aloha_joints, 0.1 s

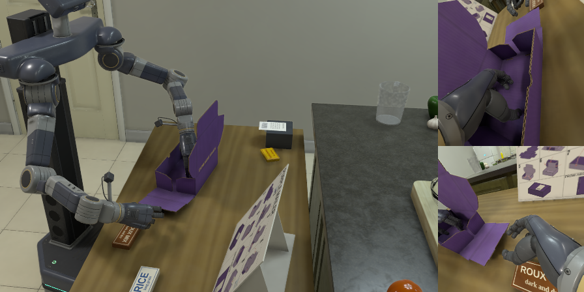R joints 59 46 -45 58 91 -81 -17, 536 -311 54, -13 78 -61, 99 17 0, 36, tips 15 21 124, 23 72 126, 6 73 125, -10 40 66, -21 39 59. L joints 33 62 -88 88 59 -54 2, 512 19 17, 2 1 -100, -61 79 0, 61, tips 15 -10 124, 24 -90 125, 6 -81 125, -10 -41 62, -21 -40 56. Torso joints 493. Base. Camera 1214 -1364 1008, -33 80 -50, 92 38 0
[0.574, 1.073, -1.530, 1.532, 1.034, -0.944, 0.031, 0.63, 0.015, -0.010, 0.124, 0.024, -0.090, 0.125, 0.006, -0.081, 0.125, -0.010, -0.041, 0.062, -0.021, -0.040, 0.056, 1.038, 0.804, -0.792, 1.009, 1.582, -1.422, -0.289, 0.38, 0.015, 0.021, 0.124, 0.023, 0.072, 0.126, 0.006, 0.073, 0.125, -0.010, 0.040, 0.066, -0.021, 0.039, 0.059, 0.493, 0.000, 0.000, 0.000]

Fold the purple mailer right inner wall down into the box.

[0.578, 1.051, -1.552, 1.513, 1.021, -0.927, 0.017, 0.47, 0.015, -0.018, 0.124, 0.024, -0.083, 0.125, 0.006, -0.080, 0.125, -0.010, -0.041, 0.059, -0.022, -0.041, 0.054, 1.035, 0.807, -0.791, 1.006, 1.582, -1.421, -0.287, 0.38, 0.015, 0.021, 0.124, 0.024, 0.072, 0.125, 0.006, 0.072, 0.125, -0.010, 0.040, 0.066, -0.021, 0.040, 0.059, 0.491, 0.000, 0.000, 0.000]
